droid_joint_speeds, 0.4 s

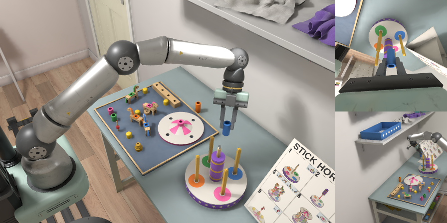R joints 11 49 -12 58 -15 87 -60, 600 -265 1008, -35 -31 -89, 67 -74 0, 24. Torso joints 502. Camera 55 -749 1708, 40 63 -67, 83 -56 -3

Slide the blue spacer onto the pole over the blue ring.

[0.23, 0.16, 0.00, -0.30, -0.04, 0.02, -0.30, 1.00, 0.000]
